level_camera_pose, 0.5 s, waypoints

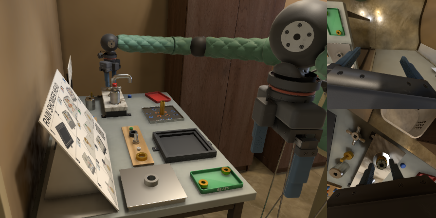R -257 407 1310, 0 100 0, 50 0 87, 41. L 192 240 362, 0 100 0, 9 0 -100, 110. Base. Camera 493, 2 38 92, 100 -5 0
R436602577500600500550500587041 L548560340500600500509500400110 B500500500

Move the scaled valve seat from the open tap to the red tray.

R436600577500600500550500587001
